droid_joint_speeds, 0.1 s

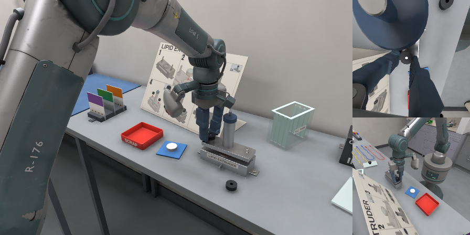R joints 16 33 88 0 59 -69, 606 -166 75, 1 0 -100, -79 61 0, 27. Torso joints 32. Camera -7 -267 473, 84 26 -47, 28 -96 -4

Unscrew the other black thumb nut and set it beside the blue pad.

[0.06, -0.04, 0.06, 0.02, -0.04, -2.24, 0.79, 0.000]
